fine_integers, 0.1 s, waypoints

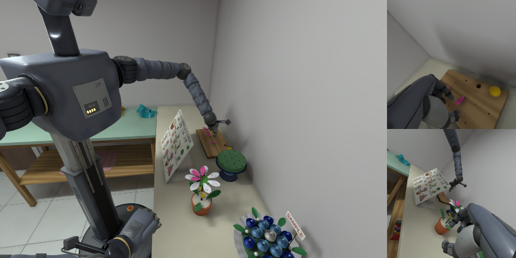R 441 -181 252, 0 42 -91, 0 91 42, 18, tips 15 24 124, 15 70 125, 6 44 74, -10 40 66, -22 39 59. L 458 540 165, 6 11 -99, 12 -99 -10, 11, tips 15 -28 124, 15 -66 125, 6 -43 74, -10 -40 66, -21 -39 59. Base. Camera 664 -408 802, -30 79 -53, 92 38 5
44103,-18144,25174,0,30657,6822,1798,1511,2395,12407,1541,7027,12544,619,4358,7412,-1004,4022,6616,-2183,3920,5918,45768,54042,16497,-30286,-1743,-1023,1149,1546,-2821,12448,1481,-6618,12547,649,-4321,7375,-993,-4031,6615,-2107,-3908,5919,0,0,0

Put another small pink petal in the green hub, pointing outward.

44122,-18116,25134,-4,30654,6819,1746,1521,2400,12408,1532,7019,12540,610,4364,7428,-1016,4038,6549,-2161,3912,5916,43738,57332,14625,-29761,-5548,-605,1089,1573,-2801,12451,1544,-6501,12546,642,-4332,7397,-1003,-4005,6544,-2076,-3910,5918,-7,0,-5
